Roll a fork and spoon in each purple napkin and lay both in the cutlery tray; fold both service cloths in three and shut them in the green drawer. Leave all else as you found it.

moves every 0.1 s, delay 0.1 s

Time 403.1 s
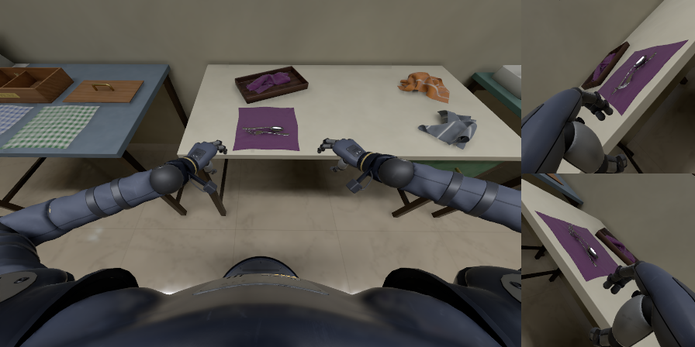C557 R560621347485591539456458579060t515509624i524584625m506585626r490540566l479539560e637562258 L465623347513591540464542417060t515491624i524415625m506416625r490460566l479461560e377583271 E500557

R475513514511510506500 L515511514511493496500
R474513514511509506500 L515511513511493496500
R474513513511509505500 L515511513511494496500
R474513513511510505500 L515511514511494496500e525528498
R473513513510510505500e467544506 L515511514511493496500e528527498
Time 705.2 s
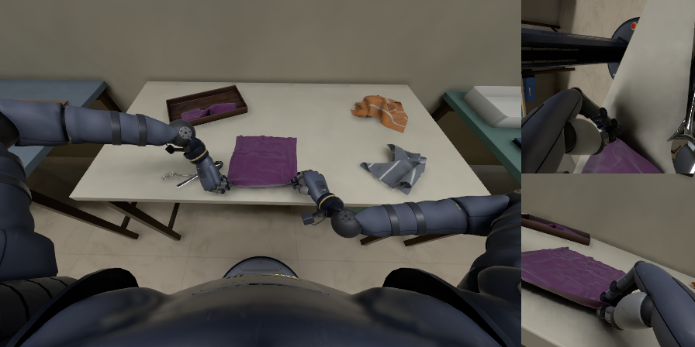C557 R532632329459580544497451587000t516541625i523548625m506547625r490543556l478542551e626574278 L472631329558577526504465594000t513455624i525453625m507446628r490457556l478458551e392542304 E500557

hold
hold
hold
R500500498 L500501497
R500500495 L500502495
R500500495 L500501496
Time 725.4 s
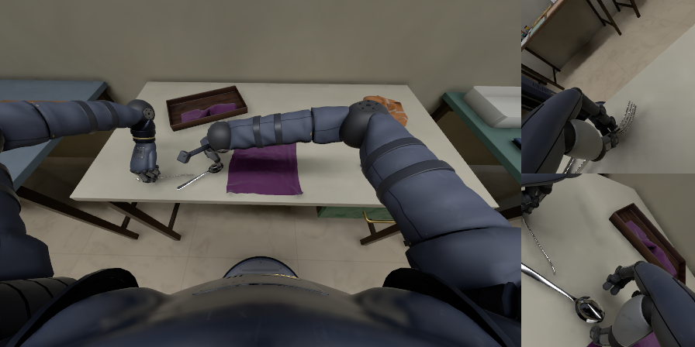C557 R460624348500600500443500582055t515512624i524582625m506583625r490541566l479539559e554559322 L404630337500600500515500599000t515461624i523449625m505447625r490457556l478458551e387544299 E500557

R495510495501502500500 L497492502
R497510497500502500500 L497492502
R499509499e499514497 L497492502
R499509499e500515497 L497493502
R500509500e500510498 L498493502e501495500
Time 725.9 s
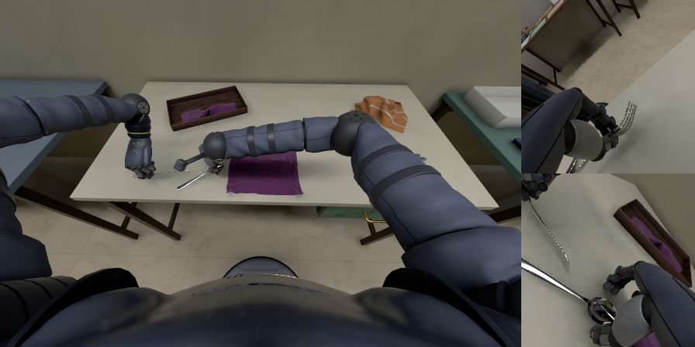C557 R458629346500600500446500584055t515512624i524582625m506583625r490541566l479539559e551564321 L402626338500600500515500599000t515461624i523449625m505447625r490457556l478458551e386542299 E500557

R500509500 L498493502e501493500
R500508500e500510497 L497492502
R500507499e500511497 L497493502
R501505499e501508498 L498496501
Re500501500
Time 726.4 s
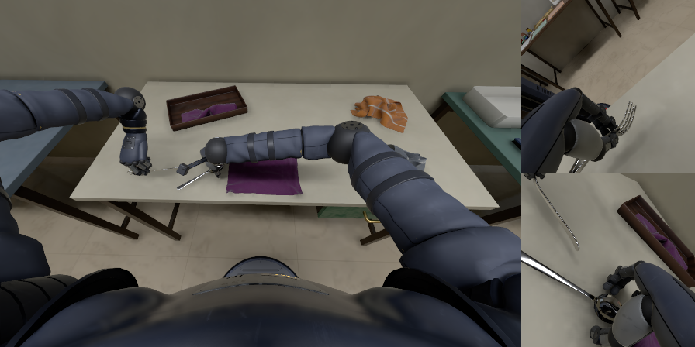C557 R458634346500600500446500584055t515512624i524582625m506583625r490541566l479539559e551570319 L401623339500600500515500599000t515461624i523449625m505447625r490457556l478458551e386540299 E500557

hold
R500500500
Rt500503500i500497500m500496500
Rt500506500i500498500m500498499
Rt500503500i500498500m500497500
Rt500504500i500498500m500498500
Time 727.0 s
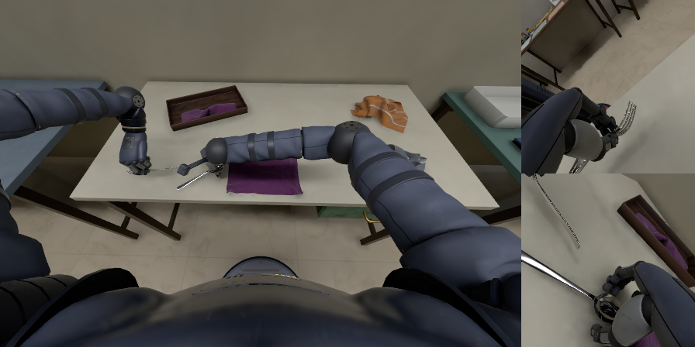C557 R458634346500600500446500584049t515515624i524580625m506580625r490541566l479539559e551570319 L401622339500600500515500599000t515461624i523449625m505447625r490457556l478458551e386540298 E500557

Rt500502500i500497500m500497500
Rt500502500i500499500m500499500
Rt500507500i500497500m500497500r500500498l500500498
Rt500501500i500499500m500499500r500499500l501500500
Rt500505500i500497500m500497500r500500499l500500499
Rt500499500i500499500m500499500r500500501l500500501
Rt500504500i500498500m500498500l500501500
Rt500499500i500498500m500498500l500500501
Rt500503500
Ri500497500m500497500
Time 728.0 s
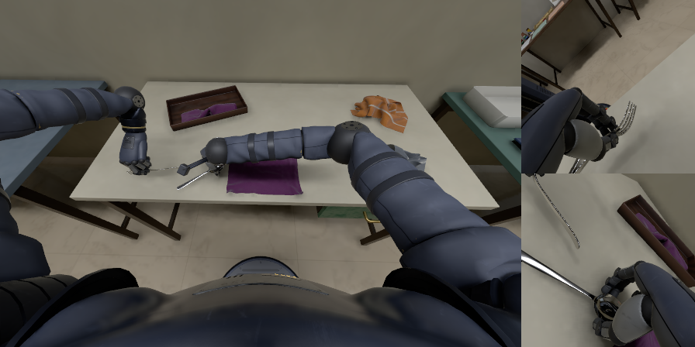C557 R458634346500600500446500584036t515522624i524574625m506574625r490540566l478539559e551570319 L401622339500600500515500599000t515461624i523449625m505447625r490457556l478458551e386540298 E500557

Rt500502500i500499500m500499500
Rt500506499i500497500m500497499r500500499l501500499
Rt500509498i500496499m500495499r500500497l501500497
hold
Rt500507498i500496499m500496499r500500497l501500497
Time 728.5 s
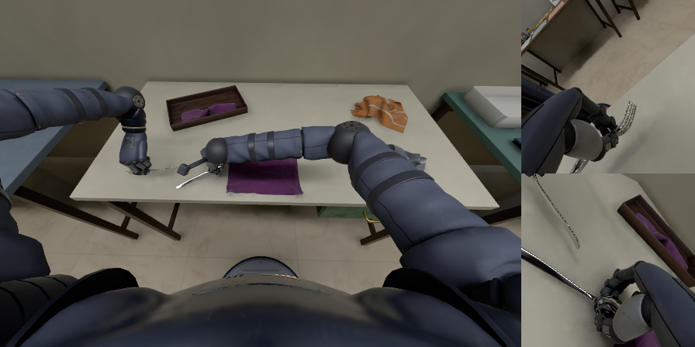C557 R458634346500600500446500584024t515530623i524569625m506569624r490540564l479539558e551570319 L401622339500600500515500599000t515461624i523449625m505447625r490457556l478458551e386540298 E500557

Rt500503500r500500497l501501497
Rt500501500i500499500
Rt500497501i500500501m500500501r500500497l500500498
Rt500496501r499501498l500501499
Rt500495501i500501501m500501501l499501500
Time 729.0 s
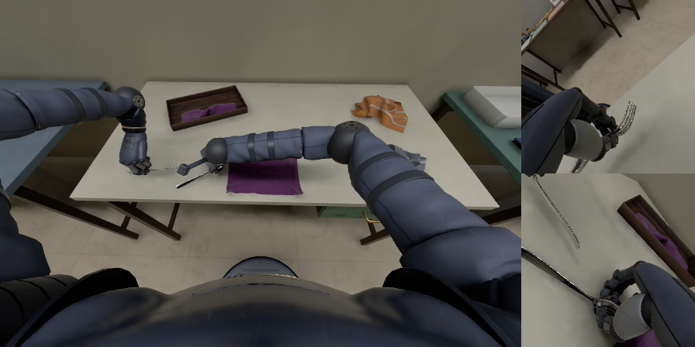C557 R458634346500600500446500584020t515532623i524567625m506567624r491540559l479540554e551570319 L401622339500600500515500599000t515461624i523449625m505447625r490457556l478458551e386540298 E500557

Rt500496501r500501501l500500501
Rt500501500i500499500m500499500r500500503l500499502
Rt500508499i500496499m500496499r500500502
Rt500501500i500497500m500497500r500499506l500499505
R500499500t500501500i500499500m500499500
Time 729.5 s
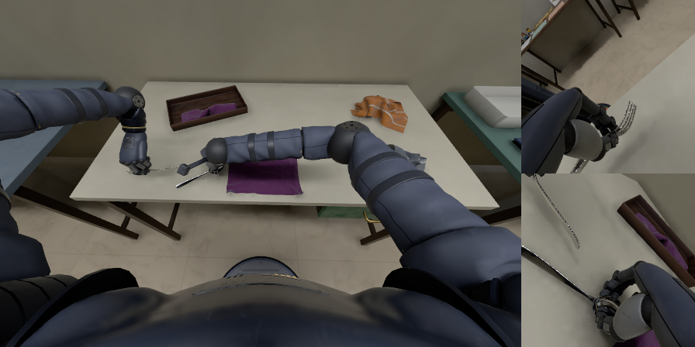C557 R458634346500600500446500584017t515533623i524565625m506565625r490541561l478540556e551570319 L401622339500600500515500599000t515461624i523449625m505447625r490457556l478458551e386540298 E500557

Rt500503500i500498500m500498500r500500502l501500501
R500498500t500506499i500497499m500497499r500501498l501501498
Rr500500497
Ri500497499m500498499r500500497l500500498
R500499500t500503499m500498500r500500497l500500498
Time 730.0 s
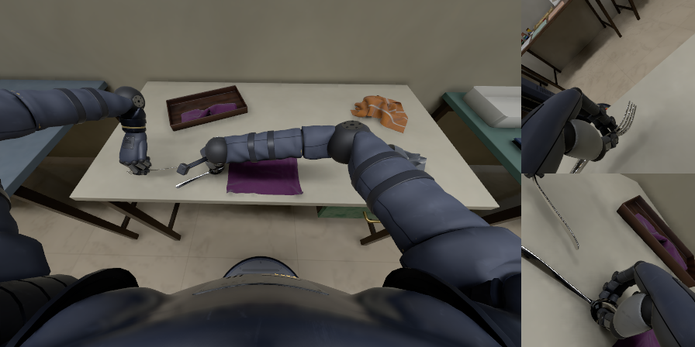C557 R458633347500600500446500584010t515537623i524562624m506562624r490540563l479540557e551570319 L401622339500600500515500599000t515461624i523449625m505447625r490457556l478458551e386540298 E500557

Rt500497501i500501501m500499501r500500503l500499503
Rt500498502i500499501m500498501
Rm500497501 Lt501482493
Rt500502501i500497501m500496501
Rt500504500i500496500m500495500
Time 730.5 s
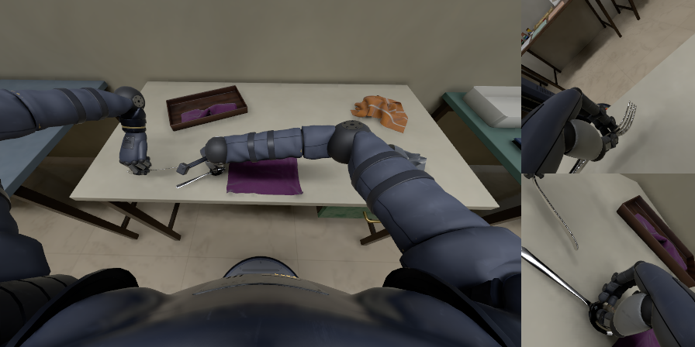C557 R458633347500600500446500584009t515535624i524560625m506560625r490540566l479539559e551570319 L401622339500600500515500599000t514461624i523449625m505447625r490457556l478458551e386540298 E500557

Rt500505500i500495500m500499500
Rt500506500i500494500
Rt500506499i500499500
Rt500506497i499497498m500495498
Rt501512495i498495497m499492497r500500498l500501498
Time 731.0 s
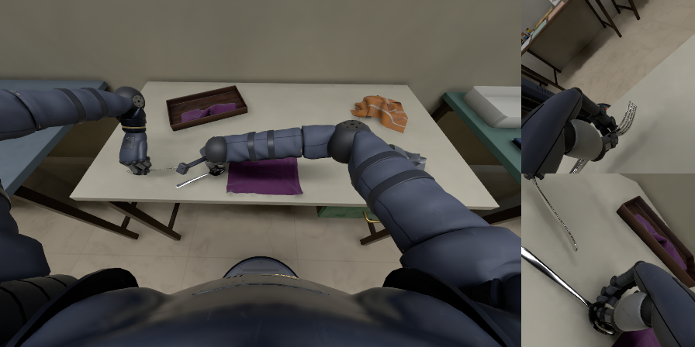C557 R458633347500600500446500584004t515539625i524557626m506559626r490540566l479539559e551570319 L401622339500600500515500599000t514461624i523449625m505447625r490457556l478458551e386540299 E500557

Rt502517493i498492497m499490496r500500497l501500497
Rl501500497
Rr500500497l501501497
Ri499493497r500500497l501500498
Rm500492496l500500498
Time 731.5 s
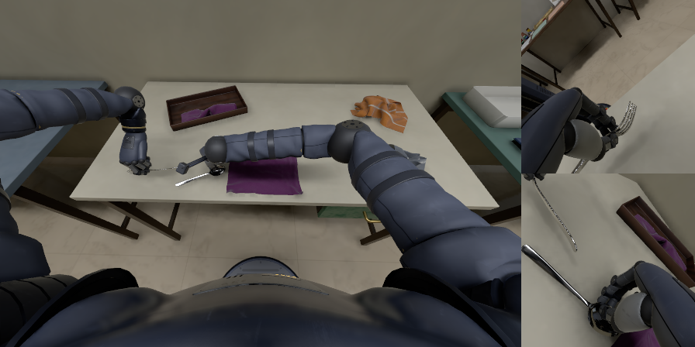C557 R458633347500600500446500584000t514543623i523555625m506555625r490540562l479540555e551569319 L401622339500600500515500599000t514461624i523449625m505447625r490457556l478458551e386540299 E500557

Rr500500497l500500498
hold
Rr500501497l500501498
hold
hold
R500501500r499501499l500501499
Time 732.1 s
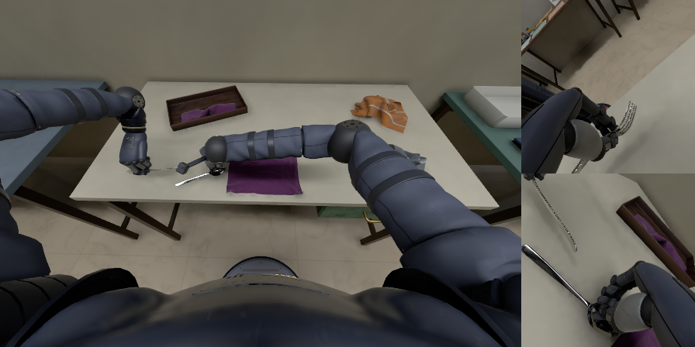C557 R458633347500600500446500584000t515543623i524555625m506555625r491541557l479540552e551569319 L401622339500600500515500599000t514461624i523449625m505447625r490457556l478458551e386540299 E500557

R500498500
R501496500
R501494500r500502499
R503492500
R506490501
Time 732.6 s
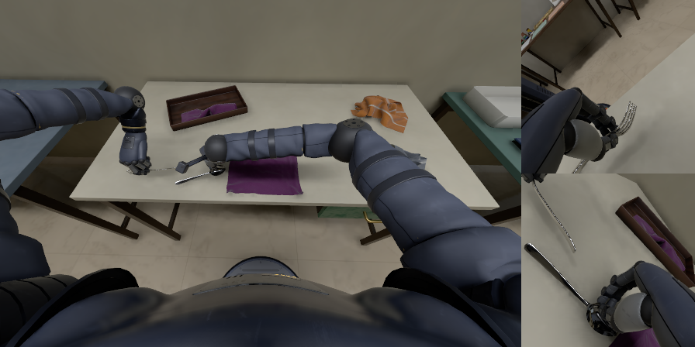C557 R458631346500600500446500584000t515543623i524554625m506555625r490542556l478541551e551569319 L401622339500600500515500599000t514461624i523449625m505447625r490457556l478458551e386540298 E500557

R510489502
R512490502
R508494502
hold
R500499500
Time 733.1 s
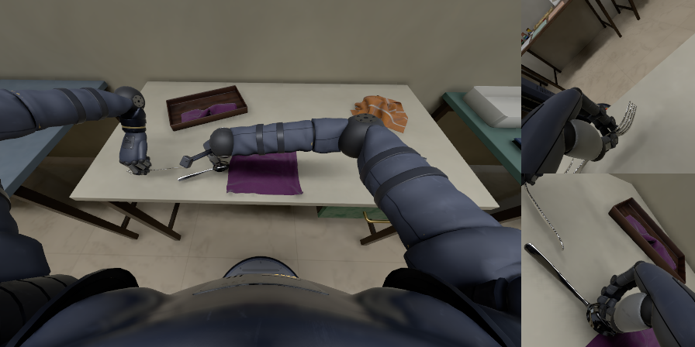C557 R462626347500600500446500584000t515543623i524554625m506555625r490543556l478541551e556566320 L401622339500600500515500599000t514461624i523449625m505447625r490457556l478458551e386540298 E500557

hold
R502499500499501500500
R514499501497503499500 L505499500
R526498502494506498500 L509499501500501500500t503482493
R531498502493507498500 L511499502500502500500
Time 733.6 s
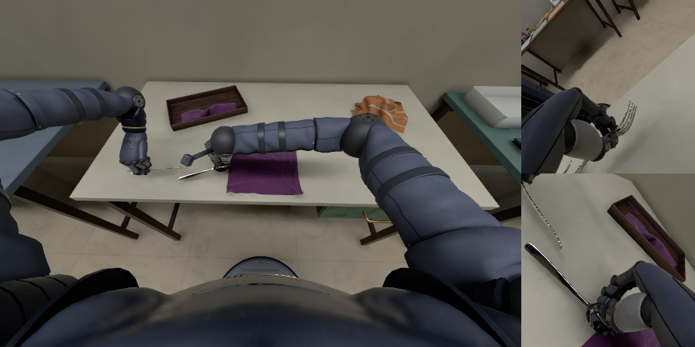C557 R465626347501600498447502585000t515543623i524554625m506555625r490543556l478541551e558566320 L402622339500600500515500599000t514461624i523449625m505447625r490457556l478458551e386540299 E500557

R531498502493507498500e521494500 L511499502
R529498503492507497500e519492500 L511499501500501500500
R528499503492507497500 L511500501
R527499503493507498500 L510500502500502500500
R526499503493507498500 L510499502
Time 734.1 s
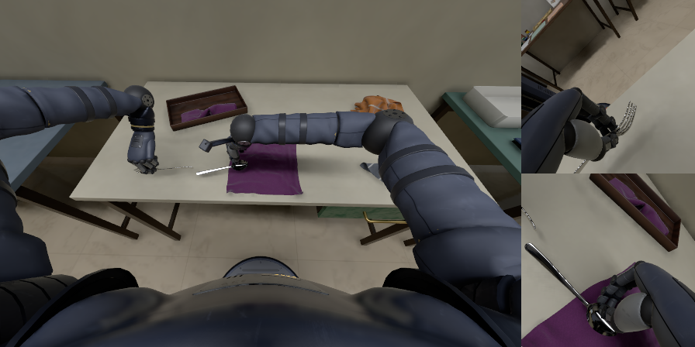C557 R481625348504599484460517590000t515543623i524554625m506554625r490543556l478541551e569564320 L408622340500600500518500598000t515461624i523449625m505447625r490457556l478458551e389539301 E500557

R525500503492507497500 L511499501500501500500
R525500503492507497500 L510499501500501500500
R523499503493507498500 L510499502500501499500
R522500503493507498500e512495498 L510500502500501499500
R523502504491506497500 L510500501500502500500
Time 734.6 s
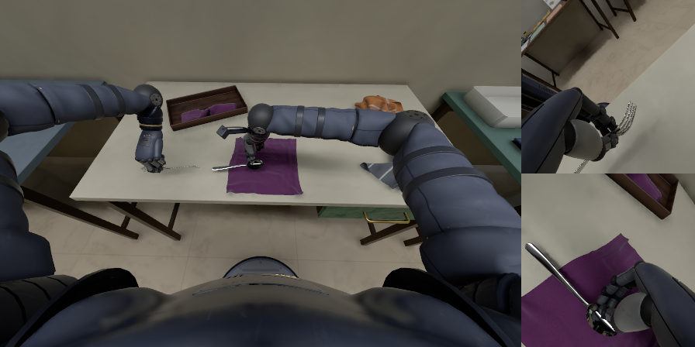C557 R495625349504595469474531591000t515543623i524554625m506554625r490543556l478541551e578563318 L413622341500600500520500598000t515461624i523449625m505447625r490457556l478458551e391539303 E500557

R523502505490504496500 L511499501
R523504505489504496500 L511499502500501500500
R523506505489504496500 L510499502500501500500
R520507504489504497500 L510499501500501500500
R517508504489504497500 L510499501500502500500
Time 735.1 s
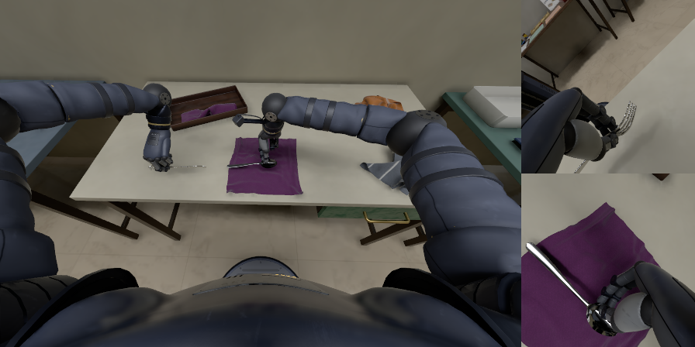C557 R508626351507587451485549586000t515543623i524554625m506554625r490543556l478541551e581562318 L419622342500600500523500597000t515461624i523449625m505447625r490457556l478458551e394540306 E500557

R513508504489504496500 L510499502
R508507503490503496500 L510499502500501500500
R504507501494502498500 L510500502500501500500
R501507500 L510500501500501500500
R500507500 L511499501500501500500
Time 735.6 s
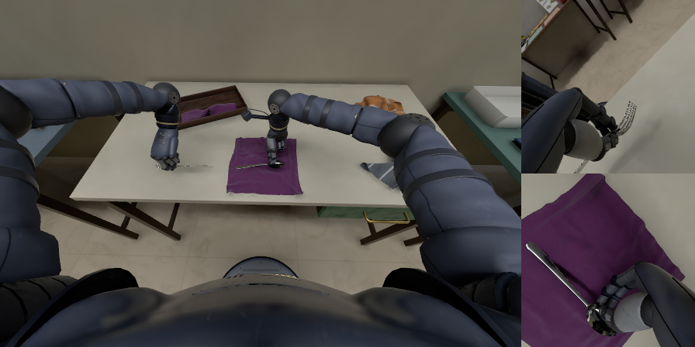C557 R515630352507576435493565576000t515543623i524554625m506554625r490543556l478541551e578565318 L425621343500600500526500597000t515461624i523449625m505447625r490457556l478458551e398540308 E500557

R500506500 L510498501500502500500
L506499501
R500501500
hold
hold
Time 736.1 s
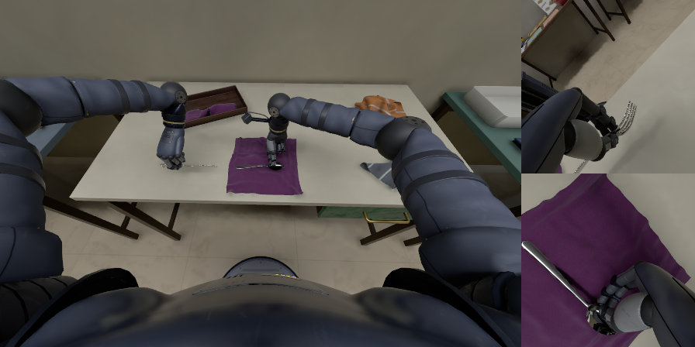C557 R514633352507576436493565576000t515543623i524554624m506555625r490543556l478541551e578566318 L429621344500600500527500596000t515461624i523449625m505447625r490457556l478458551e400540310 E500557

hold
R501499501t502512495i499495498m499494497r500500501
R501498501t501503499i499499500m500499499r500499502l500499501
R500498500t500494501i500504501m500504500r500499505l501498506
R500497498t500491502i500505501m500505501r500498505l501498507
R500497497t500487501i500509500m500509500
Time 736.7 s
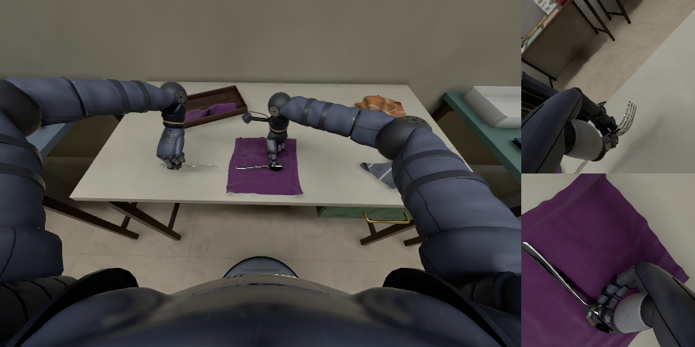C557 R515632352507576436493565576002t515539624i523556625m506557625r490542560l479540555e578566318 L428621344500600500527500596000t515461624i523449625m505447625r490457556l478458551e400540310 E500557

R501498497t500493500i500504500m500504500r500500502l500500503
R500498497t500493500i500507500m500506500r500500502
R500498498i500504500m500505501
R500498499m500503500r500500502l500500501
Rt500499500
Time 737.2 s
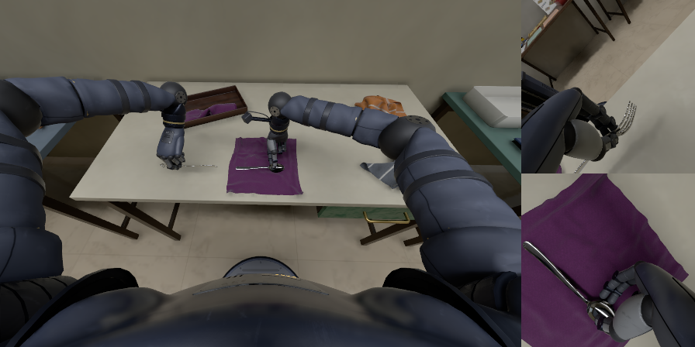C557 R515631351507576436493565576023t515528625i523566625m506566625r490541564l479539559e579565318 L428621344500600500527500596000t515461624i523449625m505447625r490457556l478458551e400540310 E500557

R500500502r500500502
R500500504r500499501
R500500506
R500499508r500499501
R500499509
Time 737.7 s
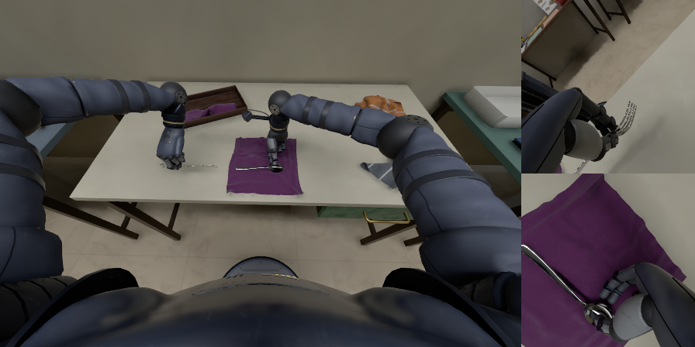C557 R515631353507576435493565576024t515527624i523566625m506566625r490540566l478539560e578565318 L428621344500600500527500596000t515461624i523449625m505447625r490457556l478458551e400540310 E500557

R500499509
R500497508
R501494507
R502490506e499491502
R502488506
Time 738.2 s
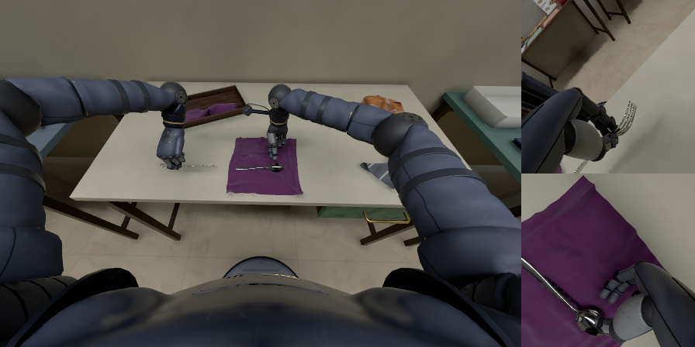C557 R515629358507576435493565576024t515527624i523566625m506566625r490540566l479539560e575564319 L428621344500600500527500596000t515461624i523449625m505447625r490457556l478458551e400540310 E500557

R502487505
R503487503501500500500t500496500i500504500m500504500
R506488500508500501500t500492500i500508500m500508500
R508489498515499502500
R512489495517499502500
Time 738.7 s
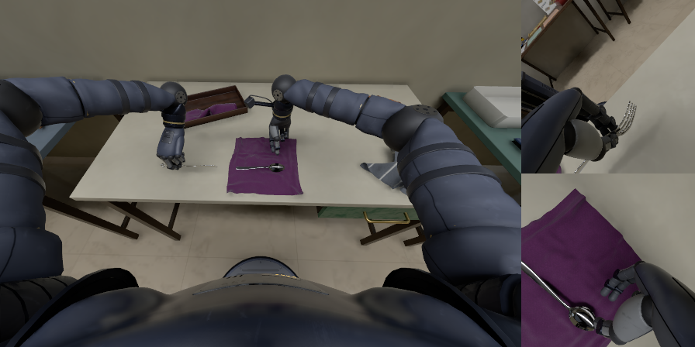C557 R517622359507581442492558581034t515522625i523572625m506572625r490540566l479539560e578560319 L429621344500600500527500596000t515461624i523449625m505447625r490457556l478458551e400540310 E500557

R515489494518499502500
R518489494518499503500
R521490493518499503500
R524491491517500503500e538494479
R526491490517500502500
